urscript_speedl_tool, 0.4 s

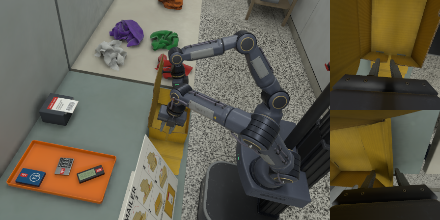R 184 897 923, 25 94 -22, 20 17 97, 56. L 105 876 695, -14 99 2, 98 15 -14, 29. Base. Camera 958, 8 73 68, 99 -11 0

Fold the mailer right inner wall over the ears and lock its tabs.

speedl(in_tool([0.020, 0.035, 0.065, -0.41, -0.25, 0.02]), a=5) # right
rq_move(126) # right
speedl(in_tool([0.000, 0.000, 0.000, 0.00, 0.00, 0.00]), a=5) # left
rq_move(184) # left
set_base([0.000, 0.000, 0.000])
